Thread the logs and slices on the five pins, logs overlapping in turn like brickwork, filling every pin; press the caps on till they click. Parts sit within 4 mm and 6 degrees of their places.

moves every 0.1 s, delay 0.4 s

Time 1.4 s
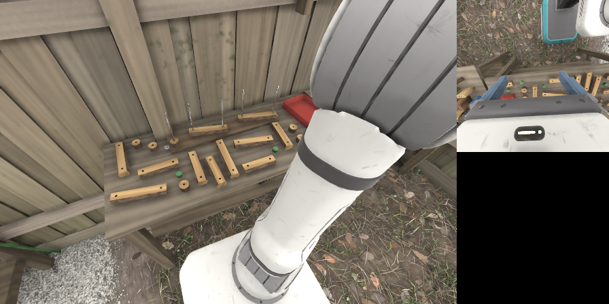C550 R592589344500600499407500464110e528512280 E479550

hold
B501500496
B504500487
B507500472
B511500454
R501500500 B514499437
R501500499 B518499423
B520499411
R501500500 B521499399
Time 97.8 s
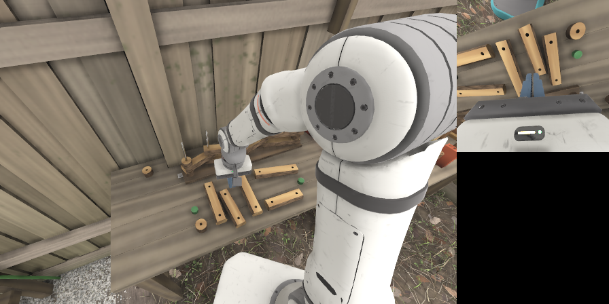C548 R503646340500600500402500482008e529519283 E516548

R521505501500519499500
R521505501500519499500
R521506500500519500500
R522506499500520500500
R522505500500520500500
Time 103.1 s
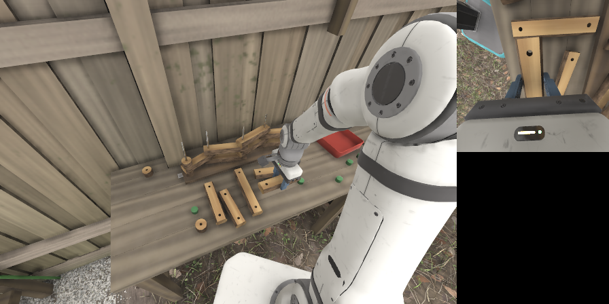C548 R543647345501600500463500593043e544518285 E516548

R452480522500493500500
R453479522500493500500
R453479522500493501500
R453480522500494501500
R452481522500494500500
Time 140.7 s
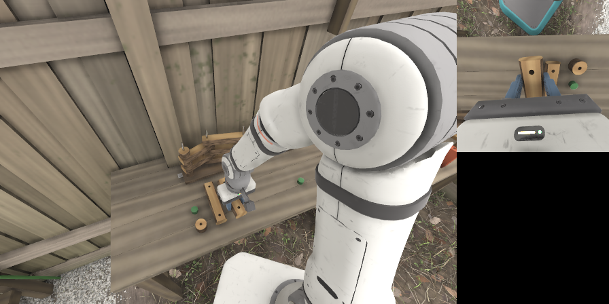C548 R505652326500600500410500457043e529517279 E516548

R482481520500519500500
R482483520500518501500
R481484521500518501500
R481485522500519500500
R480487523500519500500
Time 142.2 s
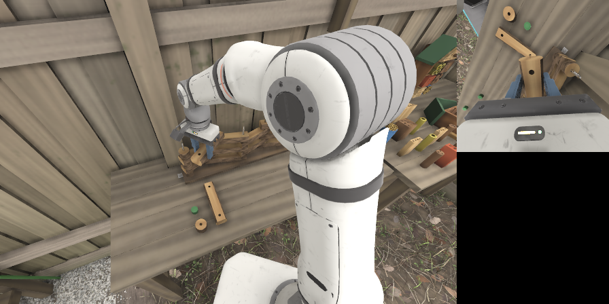C548 R476622358501600499414501551043e520522287 E516548

R479500524501509500500
R486501516
R494501508500501500500
hold
R500499500
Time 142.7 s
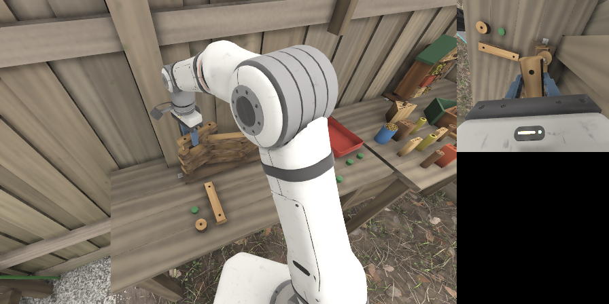C548 R464619371501600500433501574043e512530298 E516548

hold
R500500500
R500504500
R500507499
R500509499
R500508500
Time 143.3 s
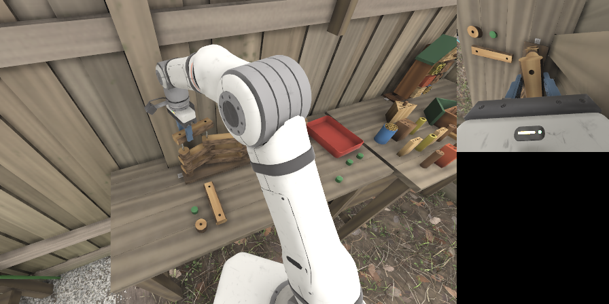C548 R460619376501600500436501577043e509534302 E516548

R500508500
R501510500
R501515500
R500520500
R500519500
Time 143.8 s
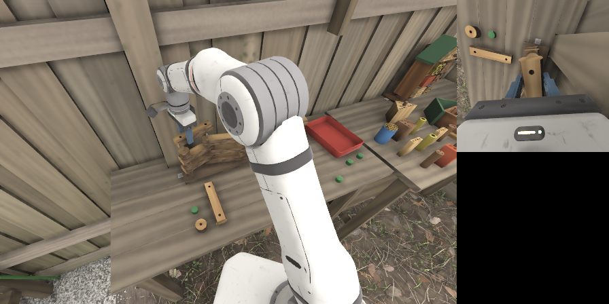C548 R460623376501600500436501577043e509534303 E516548

R500514500
R500507500
hold
hold
R500500499500500500515
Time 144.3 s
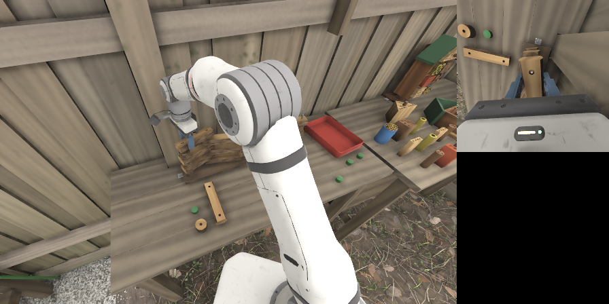C548 R460631376501600500436501577043e507536304 E516548

hold
hold
R500499500
R500498500
R500492500
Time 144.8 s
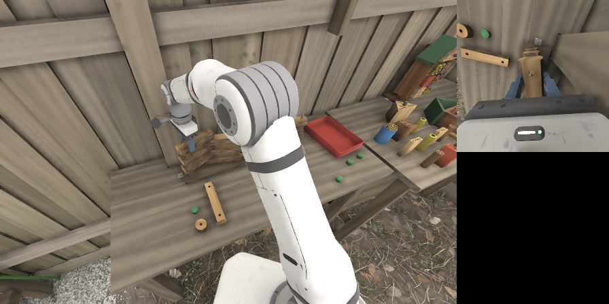C548 R460633376501600500436501577047e507537305 E516548

R500484500
R502470498500499500500
R504461495500497500500
R508464487500492500500
R513477480500488500500
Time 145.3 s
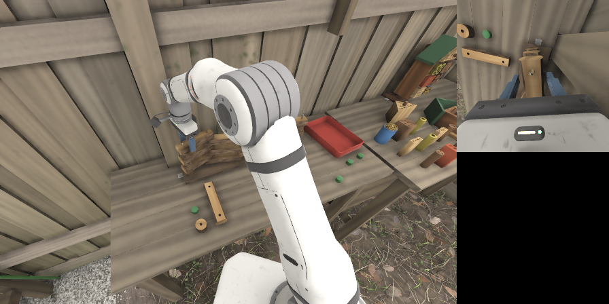C548 R460631376501600500436501577058e507537305 E516548

R515493476500484500500
R516506476500482500500
R515516477499481500500
R514520479499481500500
R512522481500480500500
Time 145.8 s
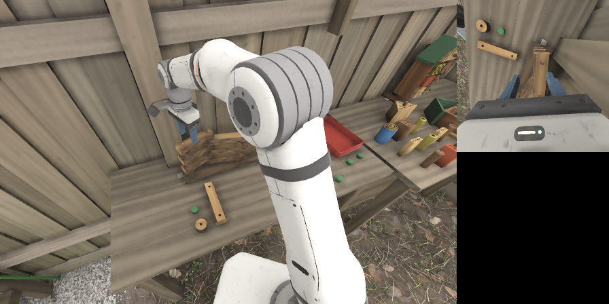C548 R464616370501600500427500568058e512530297 E516548

R512523482500480500500
R511524483500481500500
R511525484500481500500
R511525484500481500500
R511525483500481500500
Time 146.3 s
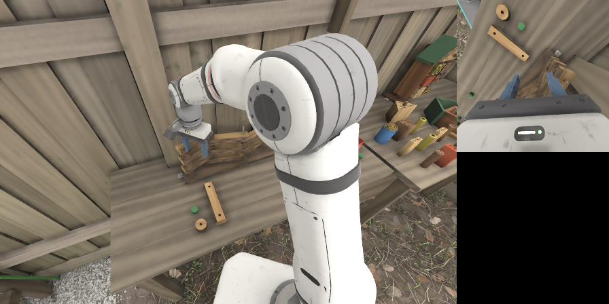C548 R471625359500600500408500538058e517524290 E516548

R510525484500481500500
R510526484500481499500
R510526485500481499500
R510527484500481500500
R511529483500482500500
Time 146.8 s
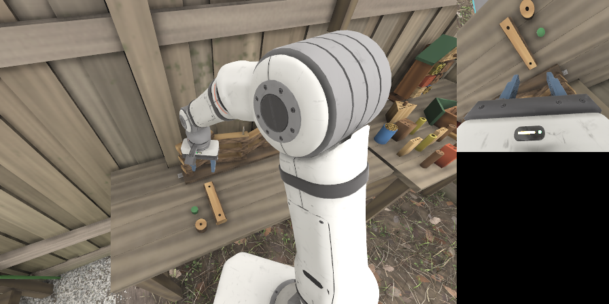C548 R477638350500600500400500505058e518523288 E516548

R512531482500484500500
R510526485499490500500
R507518489500495500500
R504509494500499500500
hold
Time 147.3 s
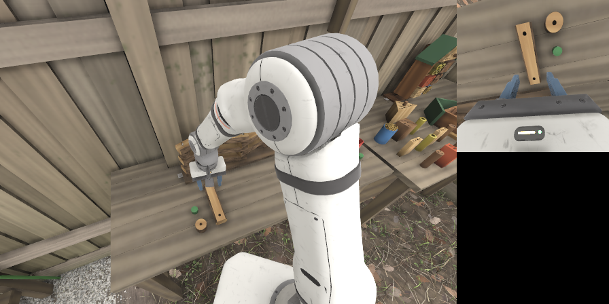C548 R483653341501600500404501471058e517524290 E516548

hold
hold
R500506500
R500515500
R500527501
R500533501
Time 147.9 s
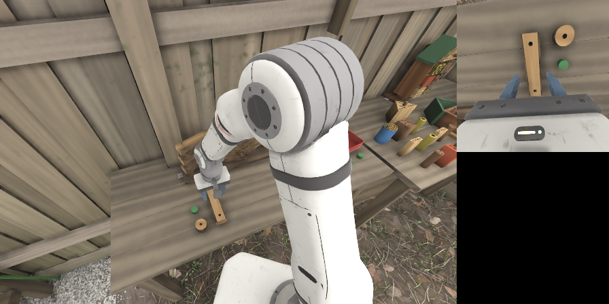C548 R485659338500600500406500465058e516526292 E516548

R500529500
R500519500
R500509500
hold
hold
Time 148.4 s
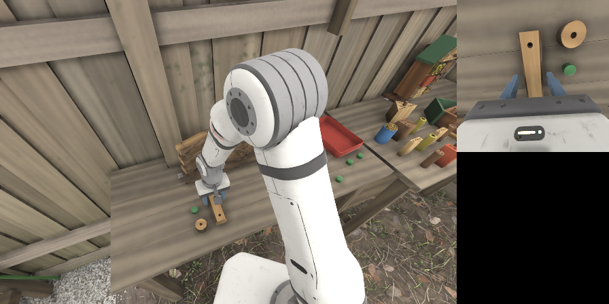C548 R485671338501600500406500465058e512530298 E516548

hold
R500499500500500500473
hold
hold
hold
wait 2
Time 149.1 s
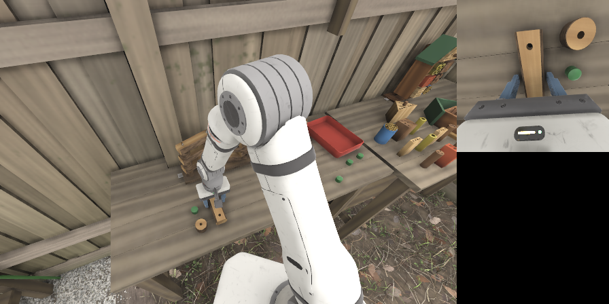C548 R485674338501600500406500465058e509533302 E516548

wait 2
R500493500
R500483500
R500466499
R501453500
R504446504500501500500
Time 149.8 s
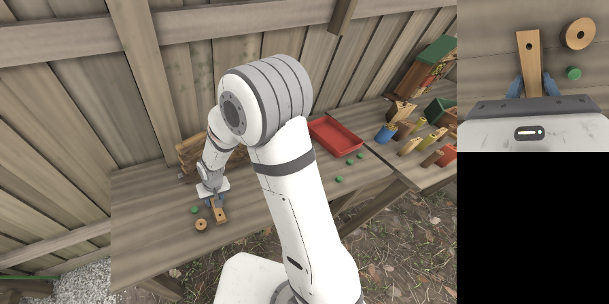C548 R485674338501600500406500465043e509533301 E516548

R509446509500504500500
R516451516500509500500
R522458522500515500500
R525467525500518500500
R526474526500520500500
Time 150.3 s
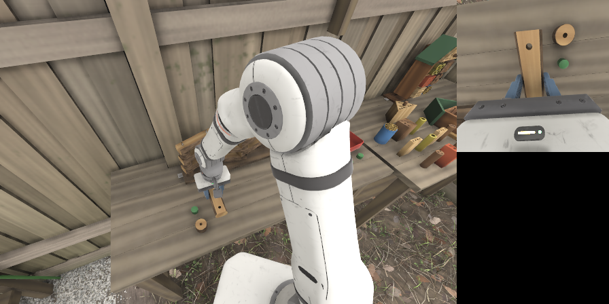C548 R486656338500600500406500465043e517524290 E516548

R526479527500520499500
R527481528500520499500
R528484528500519500500
R529485529500520500500
R529486529500520500500
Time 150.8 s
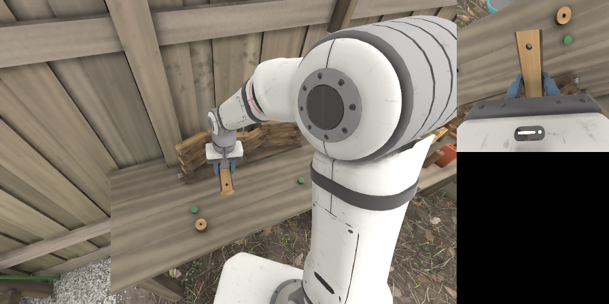C548 R497636349500600500400500491043e528519283 E516548

R529487530500520500500
R528488530500519500500
R527488531500519499500
R525488533500520499500
R523488535501520500500
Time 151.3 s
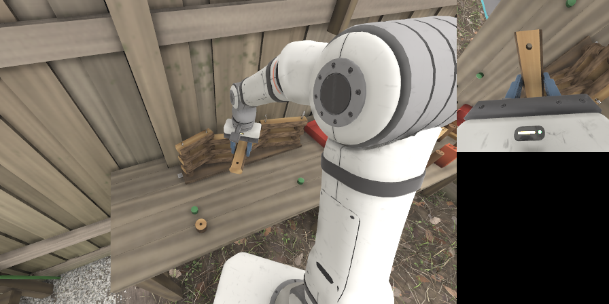C548 R511627364500600499404500527043e533520288 E516548

R520490537501520500500
R516492539500519500500
R507495544500517500500
R500498546500514500500
R494500537501508499500
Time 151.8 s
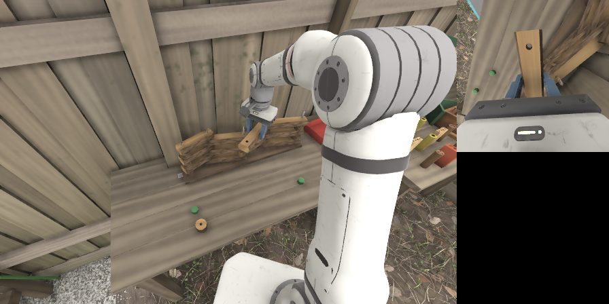C548 R525621381500600499419500559043e537524297 E516548

R493501524501503499500
R495500510
hold
hold
hold
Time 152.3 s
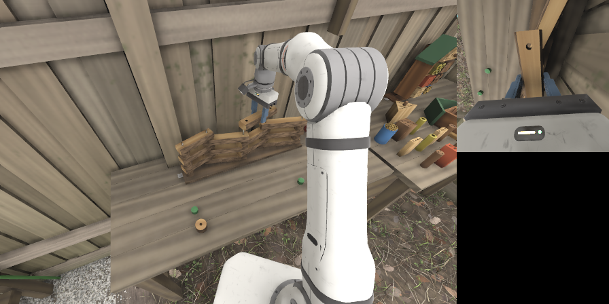C548 R528619402500600499438501578043e537535313 E516548

R500503500
R500507500
R500509500
R500508500
R500508499
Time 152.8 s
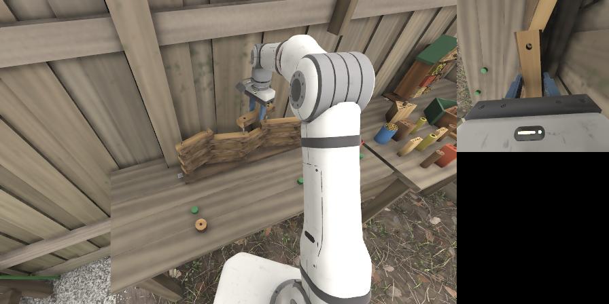C548 R527620405501600500438501579043e536537316 E516548

R500510499
R500515500
R500520500
R500519500
R500514500
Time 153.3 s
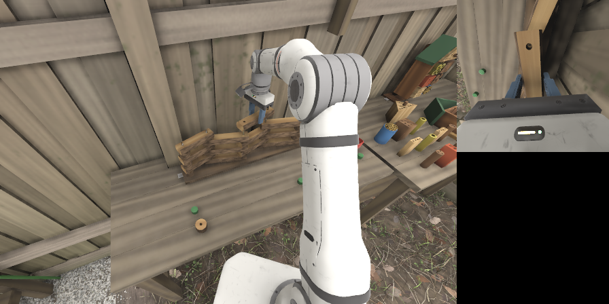C548 R527624405501600500438501579043e536538317 E516548

R500506500
R500502499
hold
hold
R500500500500500500515
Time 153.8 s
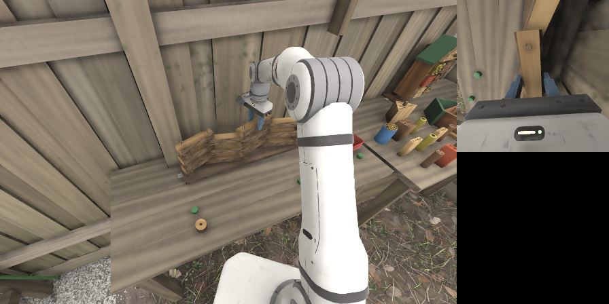C548 R526633405501600499438501579043e536540319 E516548

hold
hold
hold
hold
hold
R500498500
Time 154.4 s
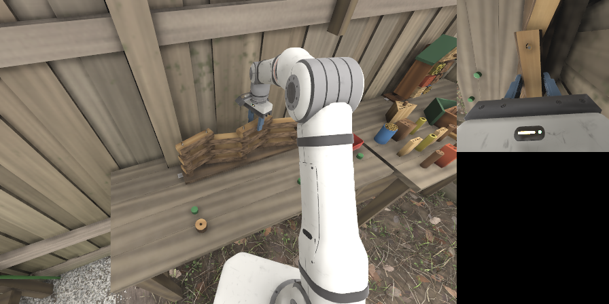C548 R527633405500600499438501579049e536540319 E516548

R500493500
R500485500
R499472498
R497463493
R490465482499501501500
R483474470498502503500
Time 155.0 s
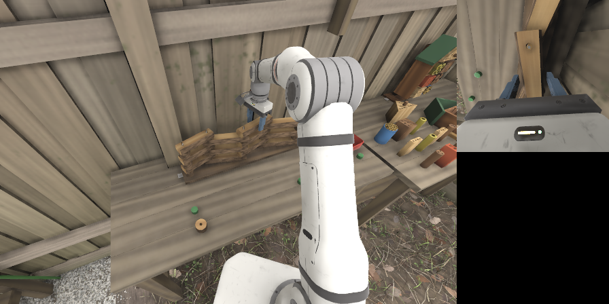C548 R526631405500600499438501579058e536540319 E516548

R476487459496504505500
R473498454496505506500
R472508453495505506500
R472514453495505507500
R473518454495505507500
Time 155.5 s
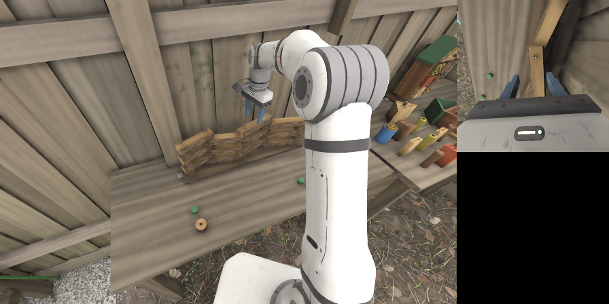C548 R522616396498600498440500580058e536533310 E516548

R474520455495506507500
R474522456495506507500
R474524457496505508500
R475525458496505508500
R475526458496506508500
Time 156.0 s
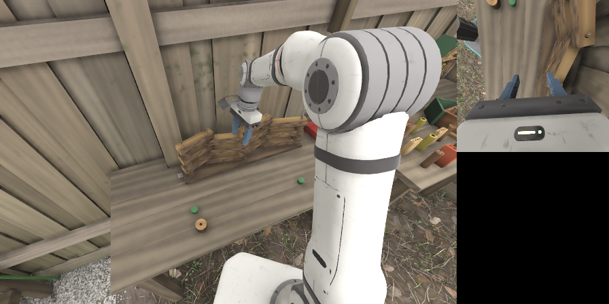C548 R507622372486599491447500585058e534524297 E516548

R475527459496506508500
R475526458496505508500
R476526458497504507500
R476526459498504506500
R476526459498503504500
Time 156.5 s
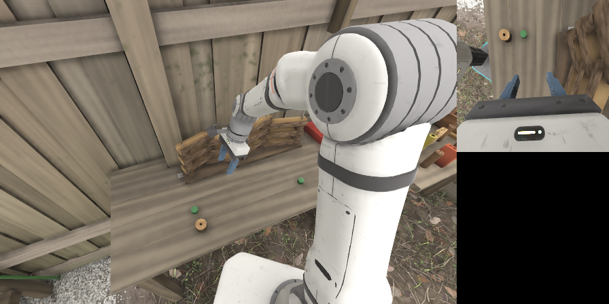C548 R494635350472595486457500590058e532521289 E516548

R477526459
R478525461
R480524464
R485518473
R491511483
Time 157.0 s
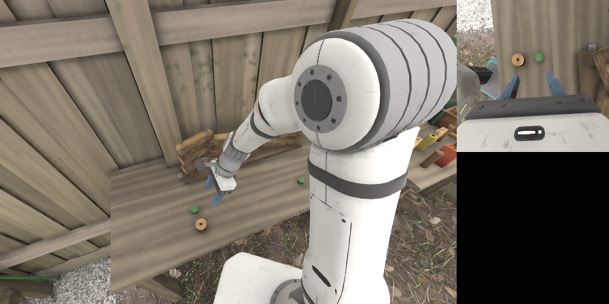C548 R481649328461591484463500593058e528521287 E516548

R496504492
hold
hold
hold
hold
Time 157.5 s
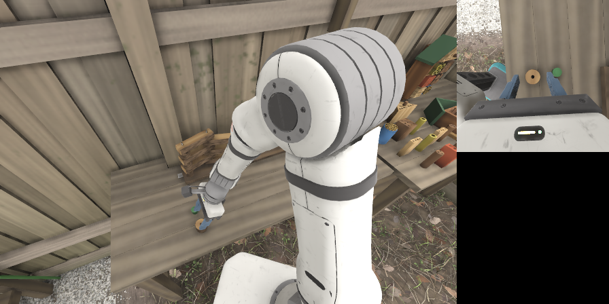C548 R474658314461591484463500593058e520522287 E516548

R500507500500500500496
R500515500
R500527500
R500533500
R500529500
R500519501
R501509500
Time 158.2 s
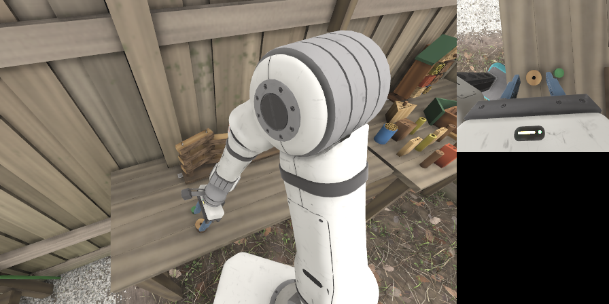C548 R473661314461591484463501593054e518524290 E516548

hold
R500500500
hold
hold
hold
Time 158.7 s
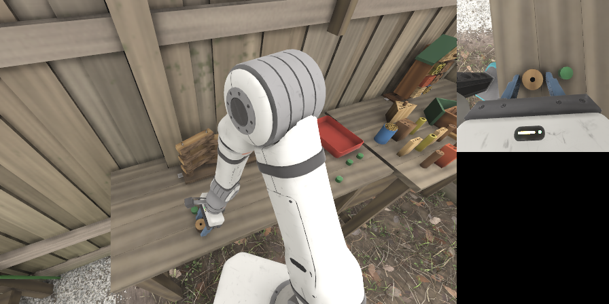C548 R474673314461591484463501593054e511531300 E516548

R500499500500500500473
hold
R500500500
hold
hold
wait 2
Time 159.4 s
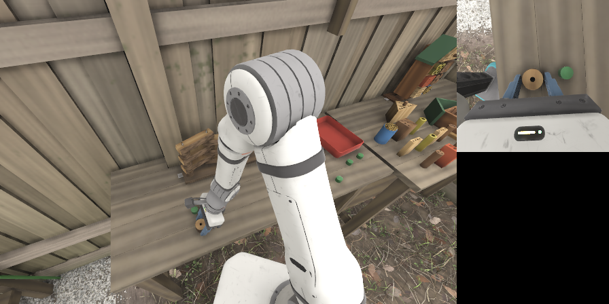C548 R474673314461591484463500593044e511531300 E516548

hold
R500493500
R500483500
R501467500
R504456503
R513453512
R522456522
